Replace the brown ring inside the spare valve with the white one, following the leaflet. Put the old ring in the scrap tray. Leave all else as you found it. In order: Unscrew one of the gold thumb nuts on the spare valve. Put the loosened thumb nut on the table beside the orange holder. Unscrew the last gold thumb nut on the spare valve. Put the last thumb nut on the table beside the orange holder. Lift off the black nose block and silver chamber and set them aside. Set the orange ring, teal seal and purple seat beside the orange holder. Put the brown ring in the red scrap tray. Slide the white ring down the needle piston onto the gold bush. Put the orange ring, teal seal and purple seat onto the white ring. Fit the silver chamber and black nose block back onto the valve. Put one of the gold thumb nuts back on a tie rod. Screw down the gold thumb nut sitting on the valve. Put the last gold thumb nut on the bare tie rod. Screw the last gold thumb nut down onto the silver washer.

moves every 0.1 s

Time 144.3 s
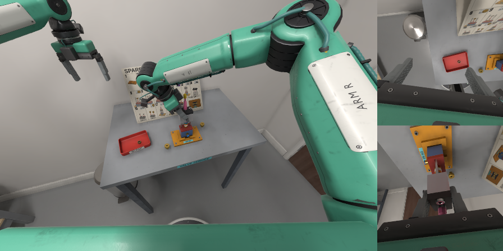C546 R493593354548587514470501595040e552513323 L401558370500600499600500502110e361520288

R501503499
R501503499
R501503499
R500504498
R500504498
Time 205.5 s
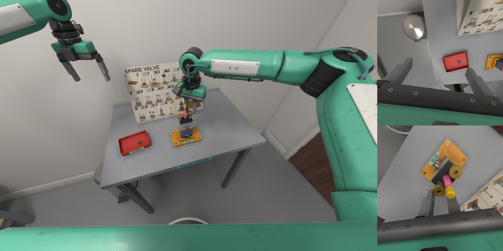C546 R500592358499600498407500536024e588533327 L401559370500600499600500502110e361520288

R500502499500497500500
R501501499
hold
hold
hold
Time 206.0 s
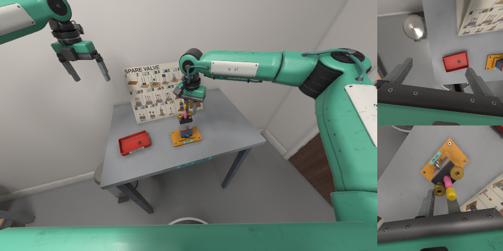C546 R500593358499600498406500533024e588533327 L401559370500600499600500502110e361520288

R501500498501508500500
R501500498501519500500e499495499
R502500497500536500500
R503500496500550500500
R503500496500557501500e501490497
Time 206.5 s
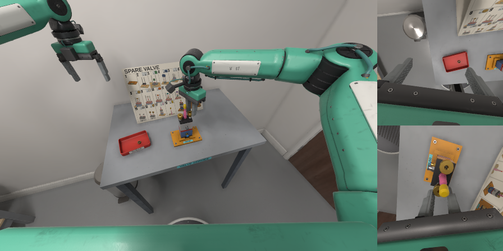C546 R500593358499600499441500581024e588530326 L401559370500600499600500502110e361520288

R502500495499559501500e499488497
R501499495499559500500
R500499495499559500500
R500499495499559500500
R499499495499555500500e495488497
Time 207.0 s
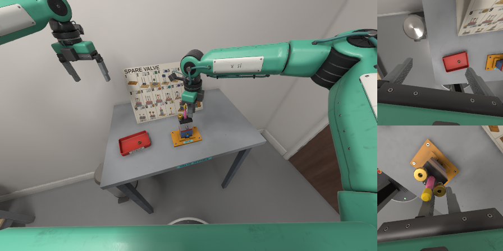C546 R501593356499600499544501590024e588524324 L401559370500600499600500502110e361520288

R500499496500535500500
R500499498500513500500
hold
hold
R501499499500491501510
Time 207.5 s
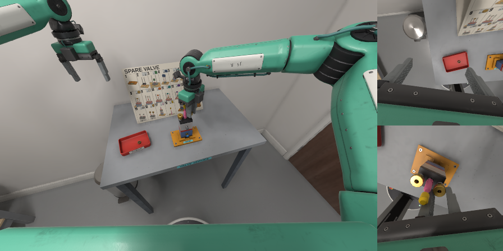C546 R500593355499600499561501579024e587521323 L401559370500600499600500502110e361520288

R501499500500480500505
R501499501500464500500
R502499502500449500500
R502499503500441501500e502514504
R501500502500440501500
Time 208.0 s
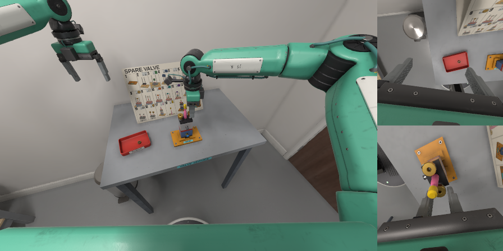C546 R501593357499600498483502598029e588526325 L401559370500600499600500502110e361520288

R500499502501440500500
R499499502501440500500
R498499502501440500500e497511504
R498500501500444500500
R499499500500464500500
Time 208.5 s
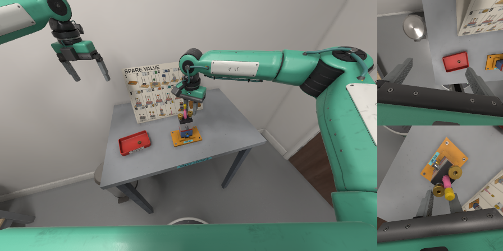C546 R499593358499600498406500534029e588532327 L401559370500600499600500502110e361520288

hold
hold
hold
R502499498500508500488
R502499498500519500500
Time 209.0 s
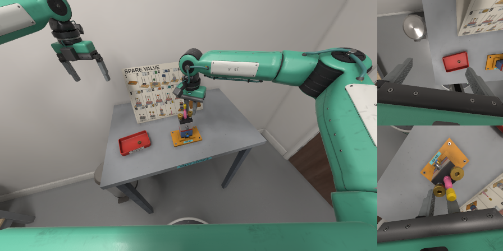C546 R500593358499600499407500537023e588533327 L401559370500600499600500502110e361520288

R503499498500537500500
R503499497500552500500e500490497
R503499496500558500500
R503499495500560500500
R502499495500560500500e499488497
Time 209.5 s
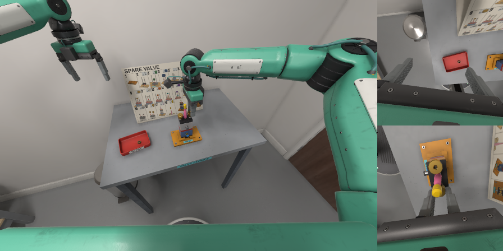C546 R501593357499600499479501598022e589528325 L401558370500600499600500502110e361520288

R501499495499560500500e497487497
R501499495499560500500e496487497
R500499495499556500500e496489497
R501499496500536500500
hold
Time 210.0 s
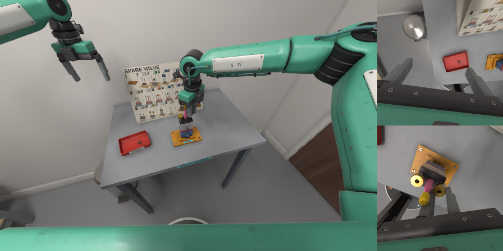C546 R501593355499600499561501579022e588521323 L401559370500600499600500502110e361520288

hold
R501499499
R501499499499499500510
R501499499500492500507
R502499500500481500500
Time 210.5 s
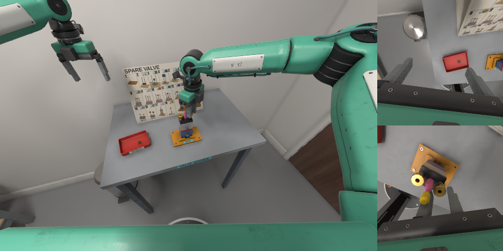C546 R501593355499600499555501584029e588522323 L401559370500600499600500502110e361520288

R502499501500464500500
R501499502500449500500
R501499503501442500500e501513504
R500500502500440500500
R500499502500439500500
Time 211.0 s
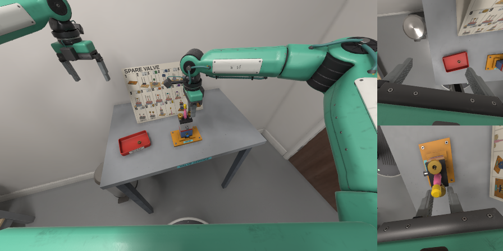C546 R501593357500600499461501592029e589528325 L401559370500600499600500502110e361520288

R499499502500439500500e499513504
R499499502501440500500
R498500501500444500500
R499499500500465500500
R501499499500487500500
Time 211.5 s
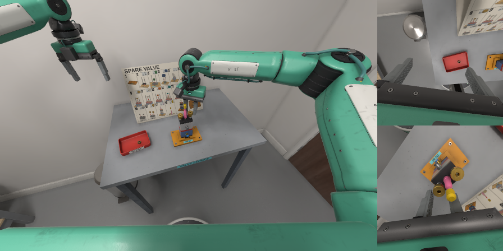C546 R500593358500600499404500530029e588533327 L401559370500600499600500502110e361520288

hold
hold
R501499499500509501487
R501499499500520501500e499495499
R502499498500537500500
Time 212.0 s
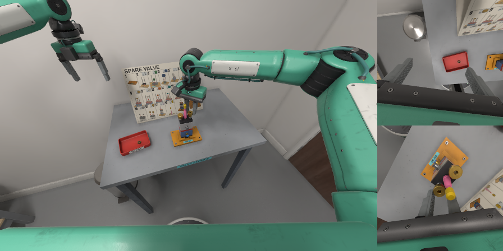C546 R500593358499600499412500548024e588532327 L401558370500600499600500502110e361520288

R503499497500552500500
R503499496500559500500
R503499496500560500504e499489497
R502499495500560500500e498487497
R501499495500560500500e497488497
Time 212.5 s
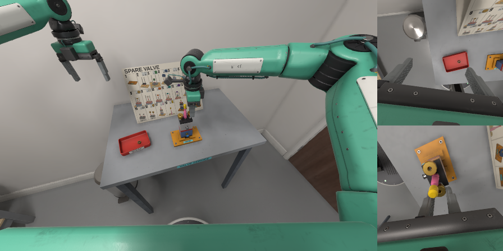C546 R501593356499600499502501600024e589526325 L401559370500600499600500502110e361520288

R501499495499560500500e496488497
R500499496499556501500e496489497
R500499497500535500500
R501499498500513500500
hold
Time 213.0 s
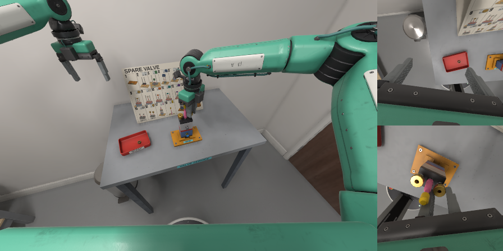C546 R501593355499600499562501579024e588521323 L401559370500600499600500502110e361520288

hold
R501499499500492500510
R502499500500481500505
R502499501500463500500
R502500502500448500500
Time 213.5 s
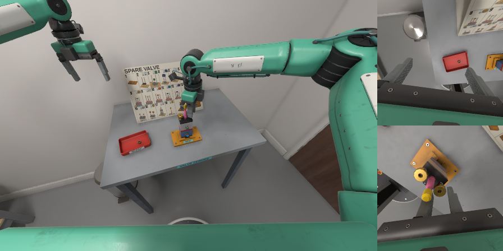C546 R501593356499600499526501596029e588524324 L401558370500600499600500502110e361520288

R501500502501441500500e499513505
R500499502501440500500
R500499502500440500500
R499500502500440500500
R499499502501440500500e497511504
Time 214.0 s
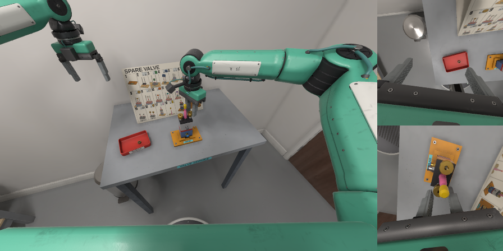C546 R500593358499600499425500566029e589531326 L401559370500600499600500502110e361520288

R499499501500444500500
R499499500500465500500
R500500499500487500500
hold
hold
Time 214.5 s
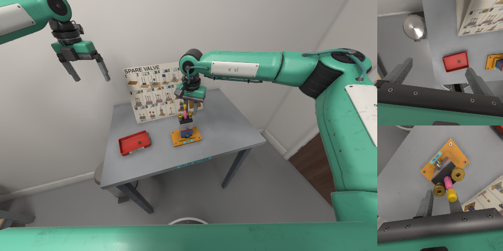C546 R500593358499600499404500529029e588533327 L401559370500600499600500502110e361520288

R502499499500509500488
R502499498500519500500
R503499498500536500500
R503499497500552500500e500490497
R503499496500559500500
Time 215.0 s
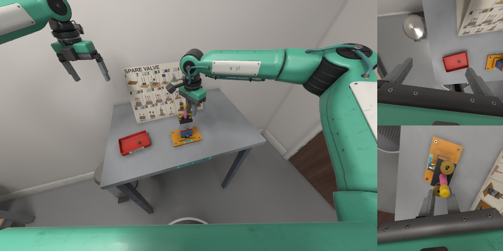C546 R500593358499600499439500579022e589531326 L401559370500600499600500502110e361520288

R502499495500560500500
R502499495500560500500e498488497
R501499495500560500500e497487497
R500499495500560500500e496488497
R500499496500556500500e496489497
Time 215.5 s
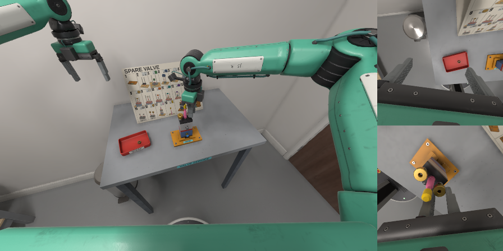C546 R501593356500600499544501590022e588524324 L401559370500600499600500502110e361520288

R500499497500536500500e497492498
hold
hold
hold
R501499499500492500510
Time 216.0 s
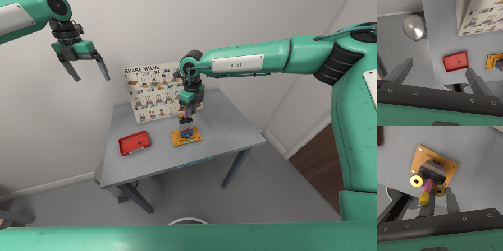C546 R501593355500600499561501580022e587521323 L401559370500600499600500502110e361520288

R501499500500481500507
R502499501500464500500
R502499502500448500500
R501499503500441500500
R500499503500440500500e500513504
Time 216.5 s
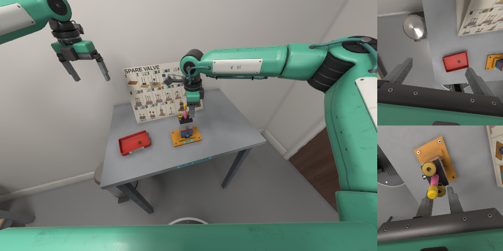C546 R501593357500600499483501599029e588527325 L401559370500600499600500502110e361520288

R500499502500440500500
R499499501500440500500
R499500501500440500500e498511504
R499500501500444500500
R499499500501464500500
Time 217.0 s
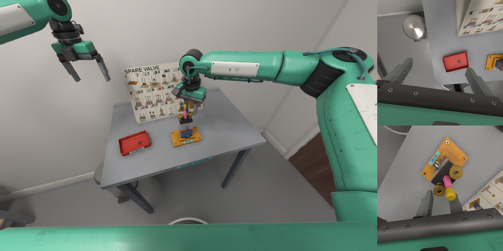C546 R500594358500600499406500534029e588533327 L401559370500600499600500502110e361520288

hold
R501499499500498500500
hold
hold
R501499499500509500487
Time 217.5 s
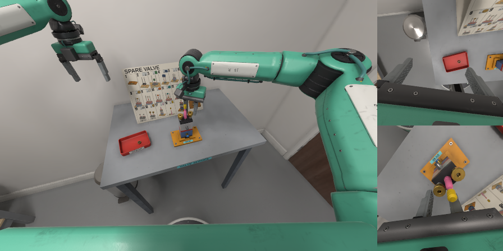C546 R500594358500600499405500531029e588533327 L401559370500600499600500502110e361520288

R502499498500520500500
R503499498500536500500
R503499497500551501500e501491497
R503499496500559500500
R502499496500560500500
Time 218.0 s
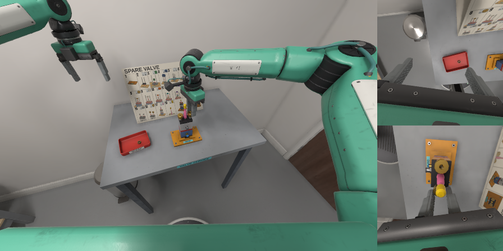C546 R501593357500600499458501591024e588529326 L401559370500600499600500502110e361520288

R502499495500560500504
R501499495500560501500e498488497
R500499495500561501500e497486496
R500499496500556500500e495488497
R500499497500535500500
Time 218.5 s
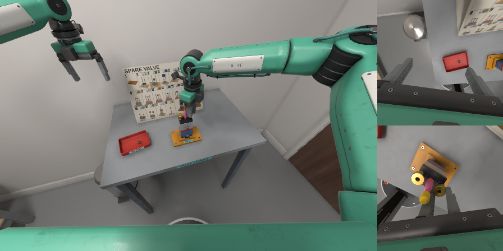C546 R501593356500600499558501582023e588522324 L401559370500600499600500502110e361520288

R501499498500513500504
R501499499
hold
hold
hold
R502499499500492500510
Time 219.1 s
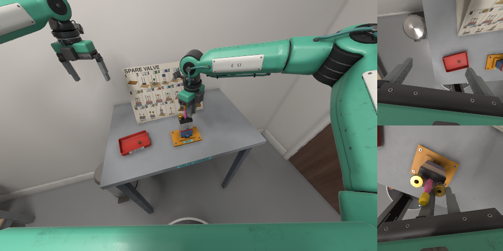C546 R501593355500600499561501579022e587522324 L401558370500600499600500502110e361520288

R502499500500481500507
R502499501500463500500
R501499502501448500500
R501499502501442500500e500512504
R501499502500440500500
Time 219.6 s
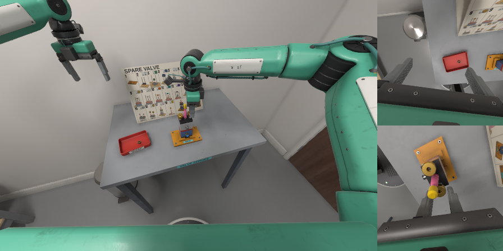C546 R501593357499600499483500599029e589527325 L401559370500600499600500502110e361520288

R500499502500440500500
R499500502500440500500
R499499502501440500500e496510504
R498500501500444500500
R499499500500464500500
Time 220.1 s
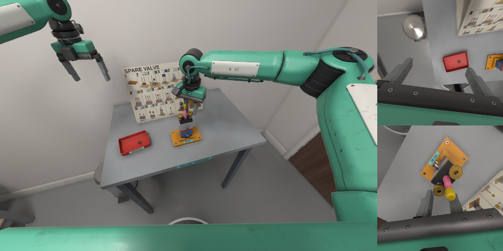C546 R500593358499600499406500534029e588533327 L401558370500600499600500502110e361520288

hold
hold
hold
R501499499500508500488
R502499498500519500500
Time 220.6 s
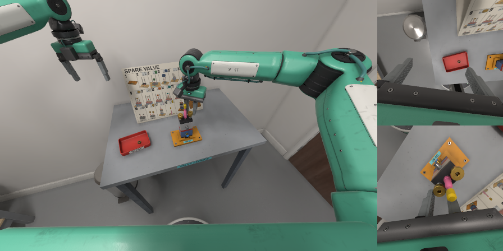C546 R500593358500600499407500537024e588533327 L401558370500600499600500502110e361520288

R503499498500536500500
R503499497500552500500e499490498
R503499496500559500493
R502499495500560500504
R502499495500560500500e499489497
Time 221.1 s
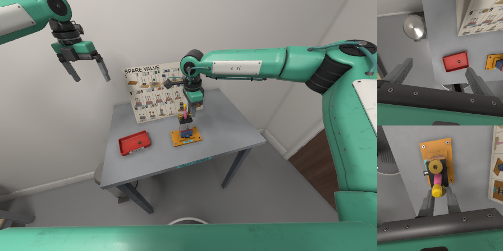C546 R501594357500600499479501598024e589529326 L401559370500600499600500502110e361520288

R501499495500560500500e497488497
R500499495500560500500e496488497
R500499496500556500500e496488497
R500499497500536500500
hold
